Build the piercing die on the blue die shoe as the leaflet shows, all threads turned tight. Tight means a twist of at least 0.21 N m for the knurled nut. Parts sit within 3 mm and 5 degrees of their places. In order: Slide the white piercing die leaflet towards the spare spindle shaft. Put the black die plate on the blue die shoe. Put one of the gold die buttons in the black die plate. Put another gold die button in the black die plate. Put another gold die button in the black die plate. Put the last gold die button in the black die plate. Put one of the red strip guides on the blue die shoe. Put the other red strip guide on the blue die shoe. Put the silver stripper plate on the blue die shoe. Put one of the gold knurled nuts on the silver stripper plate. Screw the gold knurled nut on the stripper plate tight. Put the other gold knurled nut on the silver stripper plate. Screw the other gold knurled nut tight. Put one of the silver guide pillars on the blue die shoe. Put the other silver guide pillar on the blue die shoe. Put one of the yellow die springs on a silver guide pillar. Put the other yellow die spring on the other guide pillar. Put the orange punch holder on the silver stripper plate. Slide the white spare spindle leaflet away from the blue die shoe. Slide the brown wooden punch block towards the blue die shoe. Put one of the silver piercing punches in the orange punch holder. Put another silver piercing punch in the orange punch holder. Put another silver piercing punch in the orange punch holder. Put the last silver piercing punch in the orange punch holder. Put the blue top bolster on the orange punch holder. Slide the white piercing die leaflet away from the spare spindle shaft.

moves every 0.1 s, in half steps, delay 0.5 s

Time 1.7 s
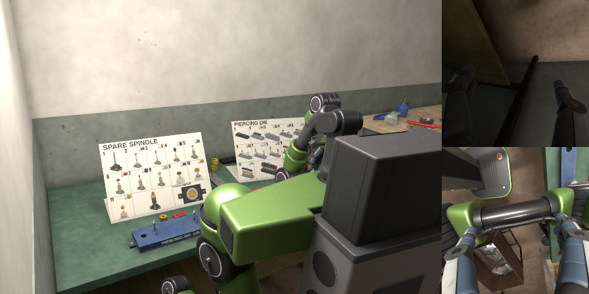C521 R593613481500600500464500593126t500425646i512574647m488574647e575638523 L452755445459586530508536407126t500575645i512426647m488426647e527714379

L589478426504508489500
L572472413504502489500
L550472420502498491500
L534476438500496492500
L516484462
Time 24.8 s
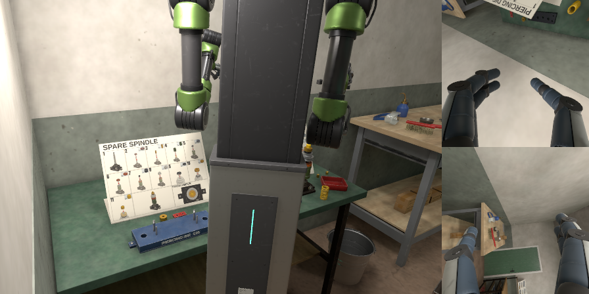C521 R632552594539496592498400496126t500425646i512574647m488574647e580569468 L494560605529560575422560482051t500535645i512467647m488467647e479572503

R499510496e500510500 L499510496e500512500
R499522496e500524500 L499522496e500524500
R499536496e500540500 L499536496e500538502
R500546498e500548500 L500548498e500548500
R500558498e499552496 L500560498e499552494
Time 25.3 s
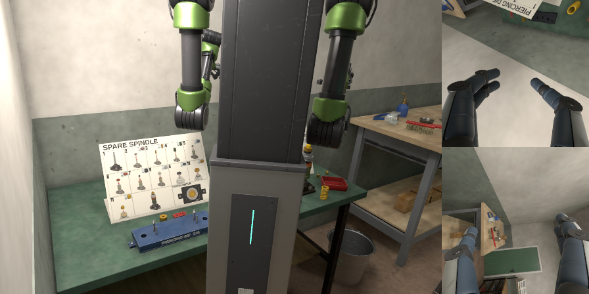C521 R632552594539496592498400496126t500425646i512574647m488574647e580569468 L494560605529560575422560482051t500535645i512467647m488467647e479572503

R500564498e499552496 L500564498e498554490
R500562498e499552496 L500560498e499554494
R499556496e500552498 L499556496e499554496
R499552496e500554500 L499554496e500554498
R499552496e500554500 L499554496e500554498
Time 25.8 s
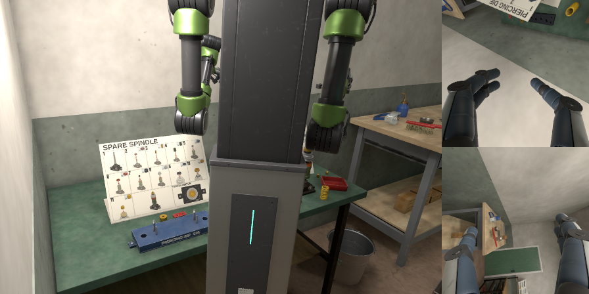C521 R632558593539496592498400496126t500425646i512574647m488574647e580575468 L493565605529560575422560482051t500535645i512467647m488467647e479577502

R500550498e500554502 L500550498e500554502
R500552498e500554500 L500552498e500554502
R500550498e500554502 L500550498e501554504
R500552498e500554500 L500552498e500554502
R500552498e500554500 L500552498e500554500
